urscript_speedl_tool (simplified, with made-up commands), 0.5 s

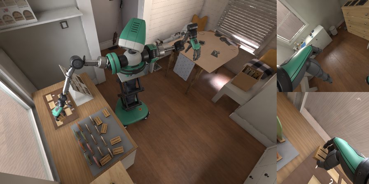R -641 1155 557, -4 100 -5, -56 -7 -82, 29, tips 15 17 124, 15 77 125, 6 45 63, -10 42 56, -22 41 51. L 491 676 945, 0 100 0, -45 0 89, 96, tips 15 12 123, 21 -106 124, 4 -106 125, -13 -107 122, -28 -104 102. Base. Camera 1268, 5 79 61, 100 -6 0

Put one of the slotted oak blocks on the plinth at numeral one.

right: speedl(in_tool([-0.074, 0.049, 0.101, -0.03, -0.02, 0.58]), a=5)
right: rq_move(220)
right: set_thumb([0.000, 0.000, 0.000])
right: set_index([0.000, 0.000, 0.000])
right: set_middle([0.000, 0.000, 0.000])
right: set_ring([0.000, 0.000, 0.000])
right: set_little([0.000, 0.000, 0.000])
left: speedl(in_tool([0.000, 0.000, 0.000, 0.00, 0.00, 0.00]), a=5)
left: rq_move(0)
left: set_thumb([0.000, 0.000, 0.000])
left: set_index([0.000, 0.000, 0.000])
left: set_middle([0.000, 0.000, 0.000])
left: set_ring([0.000, 0.000, 0.000])
left: set_little([0.000, 0.000, 0.000])
set_base([0.000, 0.000, 0.000])
